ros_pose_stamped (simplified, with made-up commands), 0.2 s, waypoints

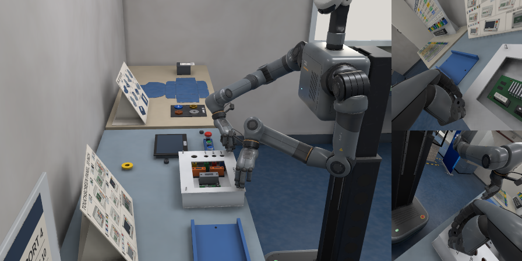R 412 -155 100, -3 2 -100, -34 94 3, 17, tips 17 28 124, 25 64 125, 6 61 124, -13 41 61. L 411 155 103, 3 -1 -100, -34 -94 0, 18, tips 17 -28 124, 25 -62 125, 6 -61 124, -13 -41 61. Base. Camera 685 1497 928, -7 -91 -41, -100 7 1
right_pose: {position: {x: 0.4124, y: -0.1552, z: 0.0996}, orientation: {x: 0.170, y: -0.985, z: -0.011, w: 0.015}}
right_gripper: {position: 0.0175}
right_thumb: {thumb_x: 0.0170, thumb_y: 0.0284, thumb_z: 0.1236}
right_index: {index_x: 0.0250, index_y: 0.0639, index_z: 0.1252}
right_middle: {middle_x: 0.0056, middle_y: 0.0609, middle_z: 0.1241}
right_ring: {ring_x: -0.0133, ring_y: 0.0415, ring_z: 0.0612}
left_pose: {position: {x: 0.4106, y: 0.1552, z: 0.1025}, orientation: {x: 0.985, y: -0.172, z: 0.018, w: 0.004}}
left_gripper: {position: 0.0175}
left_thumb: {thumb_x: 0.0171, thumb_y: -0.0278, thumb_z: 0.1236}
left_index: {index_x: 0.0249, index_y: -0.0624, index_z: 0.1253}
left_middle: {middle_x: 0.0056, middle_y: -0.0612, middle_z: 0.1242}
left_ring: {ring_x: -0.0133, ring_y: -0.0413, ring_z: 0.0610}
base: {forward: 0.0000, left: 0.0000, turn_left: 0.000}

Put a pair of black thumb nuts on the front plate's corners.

right_pose: {position: {x: 0.4124, y: -0.1553, z: 0.0936}, orientation: {x: 0.170, y: -0.985, z: -0.011, w: 0.015}}
right_gripper: {position: 0.0023}
right_thumb: {thumb_x: 0.0180, thumb_y: 0.0331, thumb_z: 0.1227}
right_index: {index_x: 0.0250, index_y: 0.0591, index_z: 0.1240}
right_middle: {middle_x: 0.0056, middle_y: 0.0601, middle_z: 0.1239}
right_ring: {ring_x: -0.0134, ring_y: 0.0415, ring_z: 0.0613}
left_pose: {position: {x: 0.4107, y: 0.1551, z: 0.0965}, orientation: {x: 0.985, y: -0.172, z: 0.018, w: 0.004}}
left_gripper: {position: 0.0020}
left_thumb: {thumb_x: 0.0170, thumb_y: -0.0322, thumb_z: 0.1225}
left_index: {index_x: 0.0249, index_y: -0.0578, index_z: 0.1241}
left_middle: {middle_x: 0.0056, middle_y: -0.0601, middle_z: 0.1234}
left_ring: {ring_x: -0.0133, ring_y: -0.0413, ring_z: 0.0611}
